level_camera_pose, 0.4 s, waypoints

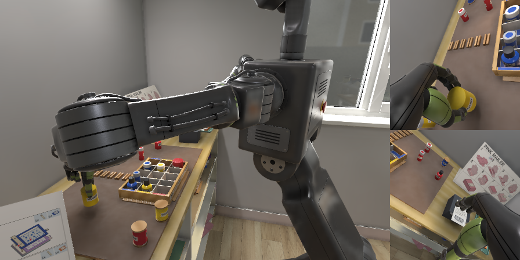R 140 251 1125, 1 100 0, -97 1 23, 96, tips 15 -12 123, 21 106 124, 4 106 125, -13 107 122, -28 104 102. L -328 406 609, 0 100 0, 46 0 -89, 38, tips 15 -19 124, 24 -72 125, 6 -73 125, -10 -40 61, -21 -40 55. Base. Camera 1301, 0 33 94, 100 0 0
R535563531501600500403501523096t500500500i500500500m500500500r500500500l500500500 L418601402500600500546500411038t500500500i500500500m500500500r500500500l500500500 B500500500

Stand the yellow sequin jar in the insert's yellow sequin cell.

L427590415500600499546499411024t500486498i500507498m500507498r500499497l500499498
